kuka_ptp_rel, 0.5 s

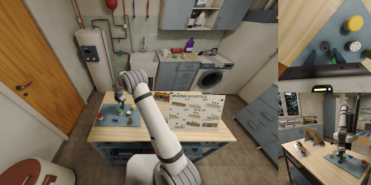R joints -31 49 83 0 47 75, 597 324 73, 0 0 -100, -69 -73 0, 55. Torso joints 575. Base. Head 0 42. Camera 7 150 753, 74 0 -67, 0 -100 0

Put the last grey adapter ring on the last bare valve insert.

PTP_REL {A1 -0.04, A2 4.09, A3 0.03, A4 -0.02, A5 -4.15, A6 0.06}
